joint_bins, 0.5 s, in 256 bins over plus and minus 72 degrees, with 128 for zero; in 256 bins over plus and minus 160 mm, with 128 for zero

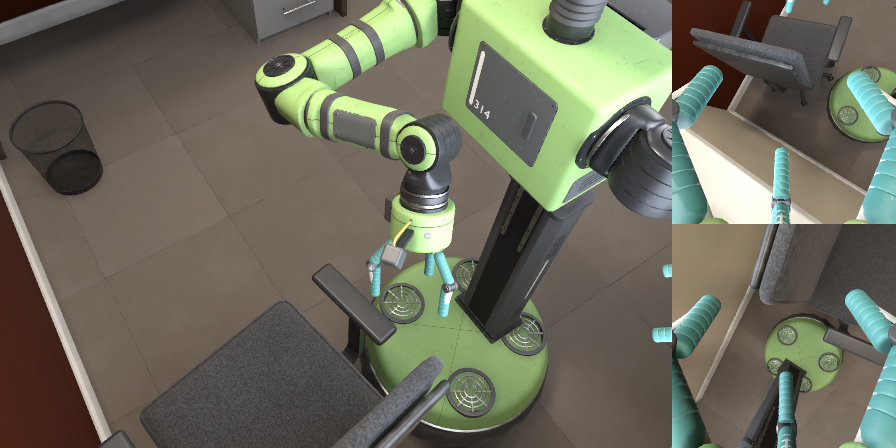R joints 78 7 -73 118 -116 91 45, 372 127 1102, 28 40 -87, 86 -51 4, 102. L joints 102 127 -58 124 -36 90 -25, 236 359 1279, 50 -57 -65, -66 -74 14, 102. Torso joints 809. Camera 662 383 1856, -29 -46 -84, -84 54 -1

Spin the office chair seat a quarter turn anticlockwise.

124 96 112 93 119 137 152 255 128 128 128 128 128 128 128 255 128
